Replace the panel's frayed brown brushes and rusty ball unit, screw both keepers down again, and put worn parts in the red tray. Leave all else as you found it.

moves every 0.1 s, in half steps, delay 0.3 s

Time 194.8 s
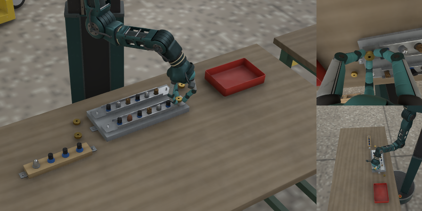C539 R530793631500600500401500515021t500481652i517510652m485509652e457740669

R498500499502398501500m510494495
R498500499500384500500t500509496i490494495
R500500500501384498500t500510495i488493493m512493493
R500500500501384498500t500512494i487492492m514492492
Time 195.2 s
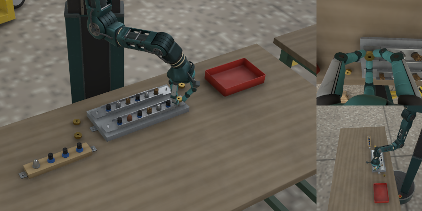C539 R530793631499600500401499484019t500482652i516509652m485508652e459740668

R500498500500408500500t500506498i493496497m507496497
R501498498502452501500t500499500i500500501m500500501
R501500498502510501500t500498500i501500500m499501500
R501500498500568500500t500498500i501501500m499501500
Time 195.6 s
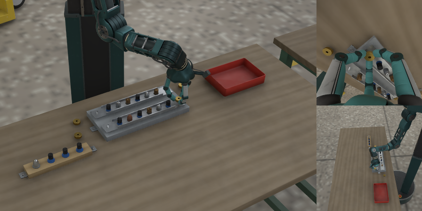C539 R530793631501600500445500417019t500482652i516509651m485508652e468737659

R500500500500604500500t500498500i502501500m499501499
R499500502500616500500t500497500i503502500m498501499
R499500502500616500500i502501500
R499500502498614499500t500498500m498501500
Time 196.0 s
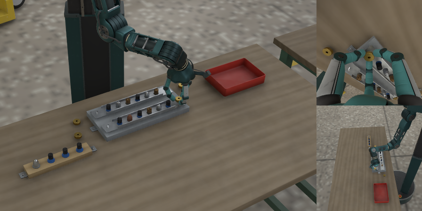C539 R530793631500600500429500429023t500480652i517510652m483510653e468737659

R502498501498588499500t500504501i497498501m503498501
R502498501498544499500m503498501
Rt500505500i496498500m504498500
R500502500500502500500t500505500i495497500m501500500
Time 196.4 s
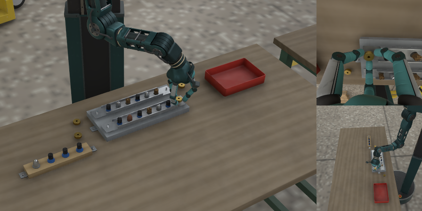C539 R530793631500600500400500503028t500477652i520511652m481511652e459740668

R500502500500476500500t500505498i495497497m505497497
R499502502500432500500t500507496i491495495m510494495
R499502502502398501500t500511494i486492492m515492492
R500500500502386501500t500510495i488493494m512493494
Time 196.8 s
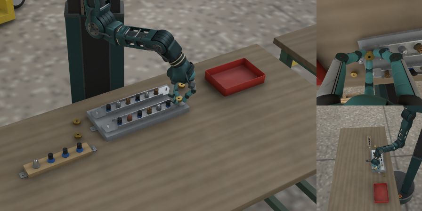C539 R530792631500600500401500513021t500482653i517510653m483510653e457740669

R501500498500384500500t500511495i486492493m513493494
R501500498501384498500t500512494i485491491m514492492
R500500500501408498500t500506497i492496496m508496496
R502500501500452500500t500499500i501500500m501500500
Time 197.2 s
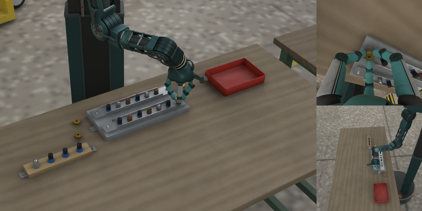C539 R530793631499600500417500445019t500483652i516509652m485509652e463739664

R502500501500510500500m499500500
R500500500500568500500t500498500i501501500m499501500
R500500500500604500500t500498500i502501500m499501500
R500500500499616502500t500497500i503502500m498501500
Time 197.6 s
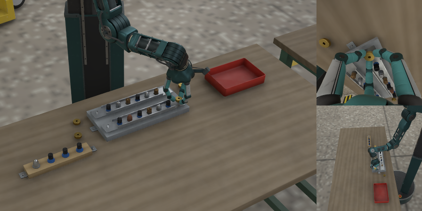C539 R530793631500600500455500411021t500482652i517510652m484509652e471736657

R500500500500616500500t500497500i503502500m498501500
R500500500500614500500i502501500
R500498500498590499500t500505500i496498500m504498500
R502498501498548499500t500505500
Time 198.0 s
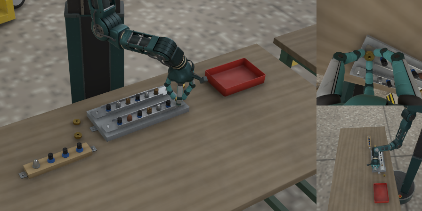C539 R530793631499600500407499463026t500479652i519511652m482510652e463739664

Rt500505500
R500502500500500500500t500499500i495497500m501500500
R499502502500474500500t500505498i494496497m506497497
R499502502500430500500t500510495i488493493m512493493
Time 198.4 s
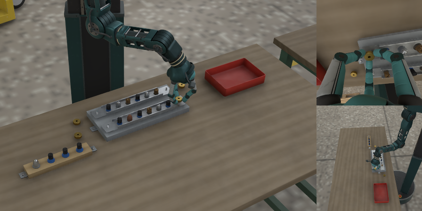C539 R530792631500600500401500515022t500481653i517510653m484509653e457740669

R500500500500396500500t500513494i487492492m514492492
R500500500500386500500t500513494i486492492m514492493
R500500500500384500500t500513494i485491492m515491492
R500498500500384500500
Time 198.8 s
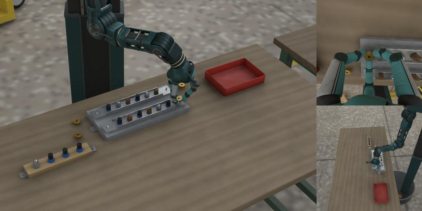C539 R530793631500600500402500483019t500481652i516509652m485509652e459740668

R500498500503410500500t500507497i492495496m508495496
R500498500503454500500t500499500i499500500m500500499
R500498500500514500500i501500500m499500500
R500500500499570502500t500498500i501501500m499501500
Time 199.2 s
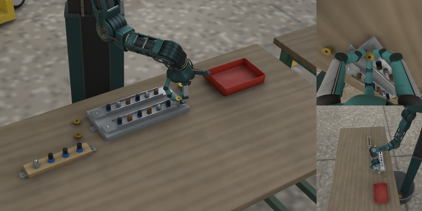C539 R530793631500600499446500416019t500482652i516509652m485509652e468737659

R499500502499604502500t500498500i502501500m499501500
R499500502500614500500t500497500i502501500m498501500
R500500500500616500500i502501500
R500500500498616499500t500498500i502501500m498501500
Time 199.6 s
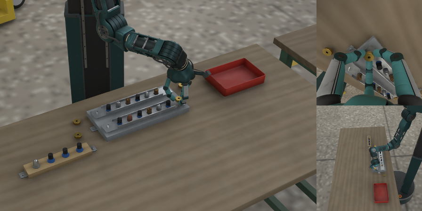C539 R530793631499600500429500429023t500480652i517510652m483510652e468737659

R502498501498590499500t500505500i496498500m504498500
R502498501500544497500t500505500m504498500
Rt500505500
Rt500501500i499499500m501499500
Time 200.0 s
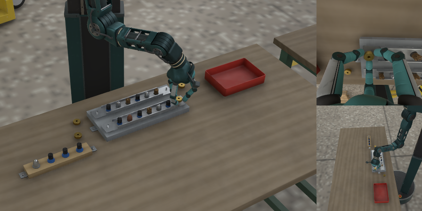C539 R530793631499600500400499503028t500477652i519511652m481511652e459740668

R500502500499476502500t500505497i493496496m507496496
R500502500499432502500t500510495i487492493m513492493
R500502500500398500500t500513493i483490490m517490490
R500500500501386498500t500512494i484491491m515491491
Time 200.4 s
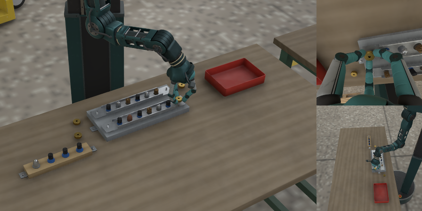C539 R530792631500600500401500513022t500481653i517510653m483510653e457740669

R501500498501384498500m515492492
R501500498500384500500
R503498500500408500500t500506497i492495496m507496496
R502498501502452501500t500501500i500500501m501500500
